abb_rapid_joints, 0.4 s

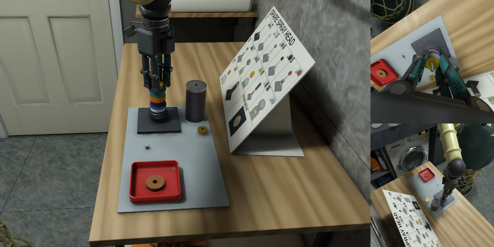R joints 137 -2 59 88 -37 -68 110, 643 243 140, -1 2 -100, 69 72 1, 28. Torso joints 425. Camera 644 -502 540, 8 80 -59, 100 -9 2
MoveAbsJ [136.6,-2.0,58.8,88.5,-37.3,-68.3,110.0], vmax, fine, tool0;
g_MoveTo 28.1;
Set_torso [424.8];

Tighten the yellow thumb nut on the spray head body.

MoveAbsJ [139.5,-4.2,55.1,88.3,-32.8,-66.7,125.7], vmax, fine, tool0;
g_MoveTo 19.8;
Set_torso [423.6];
